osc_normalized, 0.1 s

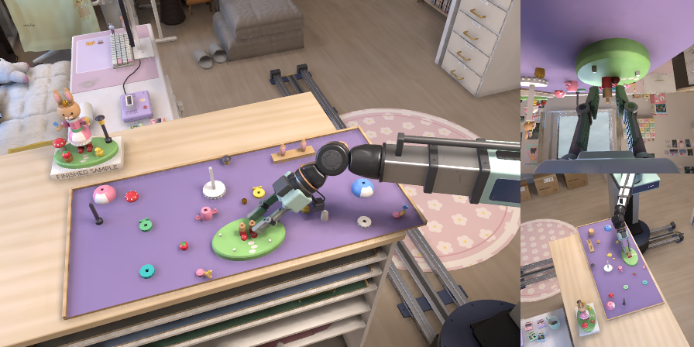R 738 -297 897, 78 2 -63, -3 100 0, 26. Base. Camera 874 295 1669, -17 -68 -71, -96 28 -4

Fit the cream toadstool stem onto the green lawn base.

[-0.037, 0.000, 0.041, -0.034, 0.048, 0.014, 0.46, 0.000, 0.000, 0.000]
